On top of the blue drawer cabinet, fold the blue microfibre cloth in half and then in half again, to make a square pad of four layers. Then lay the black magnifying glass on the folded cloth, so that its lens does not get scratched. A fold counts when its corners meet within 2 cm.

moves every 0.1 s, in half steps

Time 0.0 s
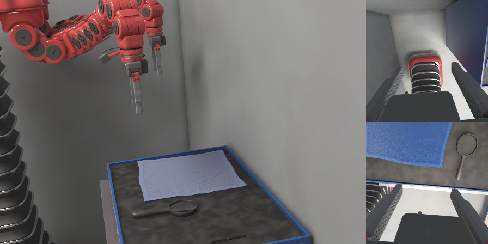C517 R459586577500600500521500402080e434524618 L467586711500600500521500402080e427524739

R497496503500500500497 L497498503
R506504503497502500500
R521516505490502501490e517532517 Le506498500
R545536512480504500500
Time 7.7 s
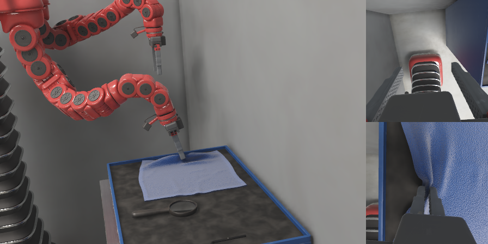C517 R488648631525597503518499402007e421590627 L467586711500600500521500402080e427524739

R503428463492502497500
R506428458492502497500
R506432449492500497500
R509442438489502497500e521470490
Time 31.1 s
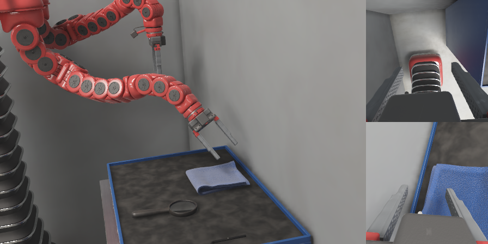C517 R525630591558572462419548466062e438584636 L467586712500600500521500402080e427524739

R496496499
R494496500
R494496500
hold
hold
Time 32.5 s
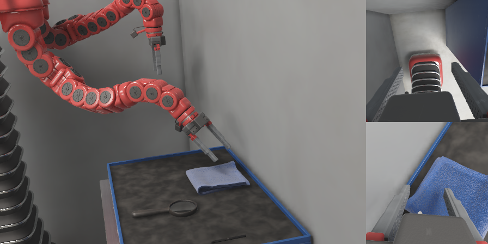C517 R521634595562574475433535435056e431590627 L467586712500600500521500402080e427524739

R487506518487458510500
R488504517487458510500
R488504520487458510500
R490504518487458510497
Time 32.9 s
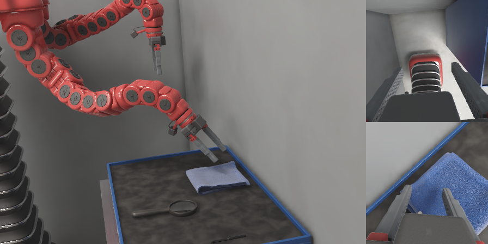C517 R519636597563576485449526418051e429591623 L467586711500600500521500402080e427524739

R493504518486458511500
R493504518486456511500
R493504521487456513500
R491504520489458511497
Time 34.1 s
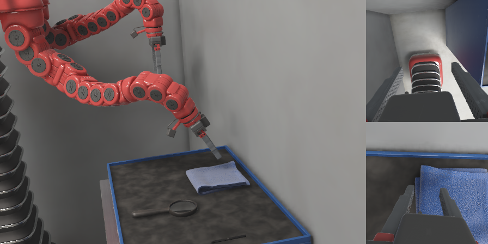C517 R518638606550586508517500401042e438583620 L467586711500600500521500402080e427524739

hold
hold
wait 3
R500496503
hold
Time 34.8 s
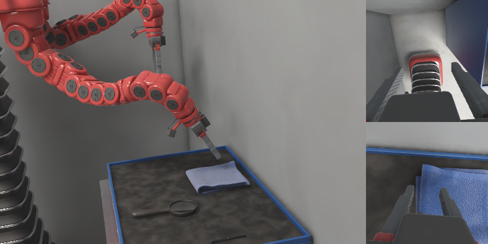C517 R517639606549587509518500402042e438583620 L467586711500600500521500402080e427524739

hold
hold
R507508502500502500497
R518520502499502501496
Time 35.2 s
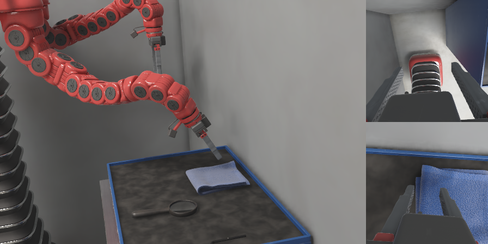C517 R518640606549587509518500402039e438583620 L467586711500600500521500402080e427524739

R524532502
R523536503
R514534503499500501500
R508532503
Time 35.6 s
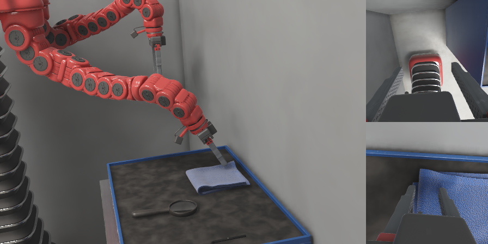C517 R522647607548588509518500402038e444579622 L467586712500600500521500402080e427524739

R503524503
R497518503
R496510501
R497502503499502499494
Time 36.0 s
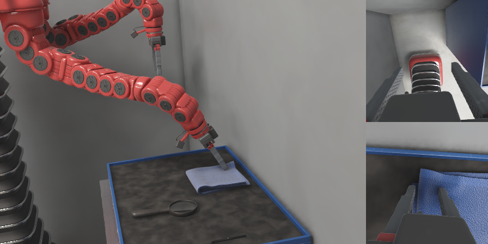C517 R523650607548588509518500402038e446578622 L467586712500600500521500402080e427524739

hold
R496498507500500500492
R497498508
R496498510500500500490
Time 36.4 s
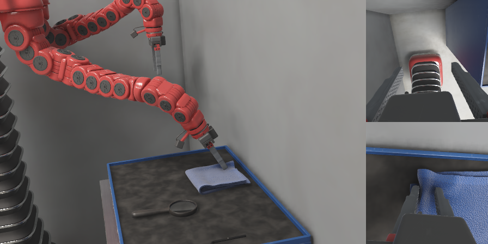C517 R523650607548588508518500402019e445579623 L467586711500600500521500402080e427524739

R496496510500500500490
R496496510500500500494
R496498510
R496498510501500499494
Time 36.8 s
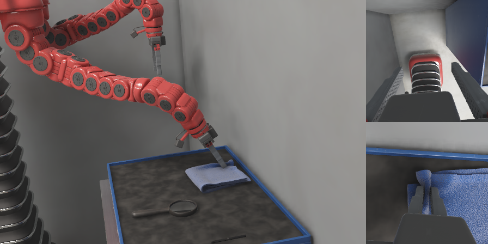C517 R523650609548588508518499402007e445580624 L467586712500600500521500402080e427524739

R494498508501500499494
R496496507
R497496506500500500500
hold
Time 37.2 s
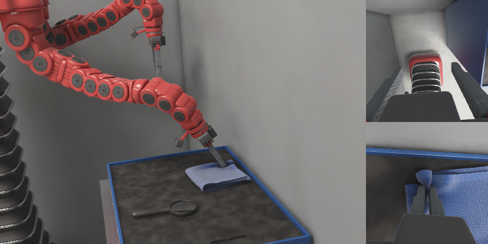C517 R522650609548587508518500402006e444582624 L467586711500600500521500402080e427524739

hold
hold
R497486503
R494472503500498500500
R491464503500492500500
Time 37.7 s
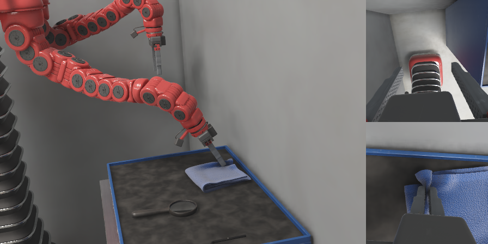C517 R522648610548587508518500402006e444582624 L467586711500600500521500402080e427524739

R486464503500486500500
R480478503500480500500
R476496501500478500500
R482512501
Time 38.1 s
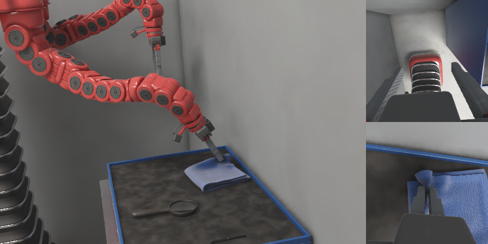C517 R520645610547587513527499404006e442582622 L467586711500600500521500402080e427524739

R487520501501490501505
R494520503
R499514501500498500497
R500506503499500499494
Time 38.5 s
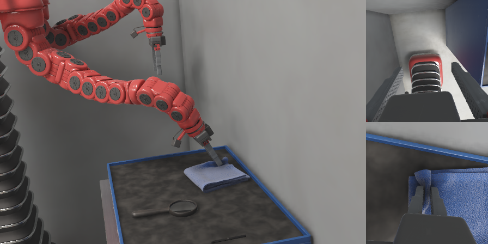C517 R519648610546588515531500405011e442582620 L467586712500600500521500402080e427524739

R499500501500500500494
R497498503500500500500
hold
hold
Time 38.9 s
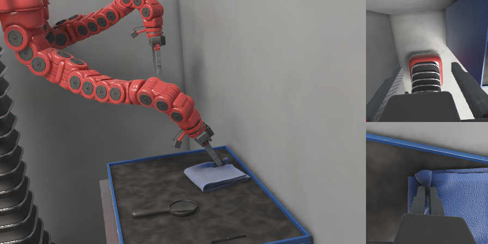C517 R519649610546588515531500405006e442582621 L467586711500600500521500402080e427524739

R499498501
R499500501500500500508
R496498504
R494498508500500500517
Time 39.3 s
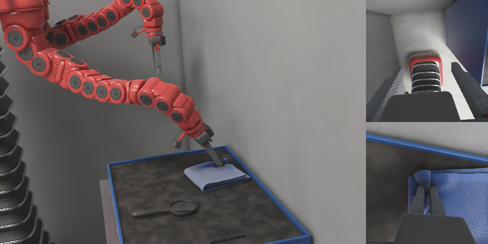C517 R519649610546588515531500405014e442582621 L467586711500600500521500402080e427524739

R493498513
R493498513499500499509
R493496513
R494494511500500497508
